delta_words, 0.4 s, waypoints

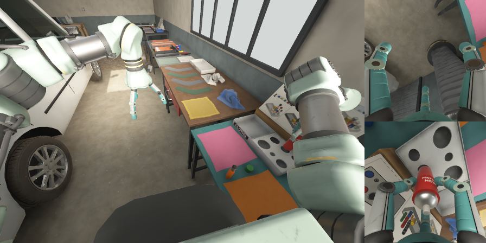R 594 505 383, 0 100 0, -75 0 66, 38, tips 0 -27 146, 25 14 146, -22 13 146. L -159 313 419, 0 100 0, 98 0 22, 142, tips 0 82 147, 71 -41 147, -71 -41 147. Base. Head -12 45. Camera 660, 0 71 71, 100 0 0

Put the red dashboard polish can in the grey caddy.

R right 7 down 12 away 2 tipaway 0 close 15t501523490i469481481m524487487 L left 1 tipaway 0 B500500500
